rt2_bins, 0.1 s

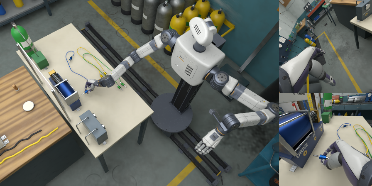R 670 -419 55, 64 -1 -77, -1 -100 0, 4, tips 15 34 124, 16 61 126, 7 45 62, -10 43 56, -22 42 51. L 400 419 318, 0 0 -100, -100 0 0, 96, tips 15 12 123, 21 -106 124, 4 -106 125, -13 -107 122, -28 -104 102. Base. Camera 967 386 1567, -35 -31 -88, -75 65 6

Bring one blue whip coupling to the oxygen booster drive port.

0 128 128 128 128 128 128 255 128 128 128 128 128 128 128 128 128 128 128 128 128 128 128 128 128 128 128 128 128 0 128 128 128 128 128 128 128 128 128 128 128 128 128 128 128 128 128 128
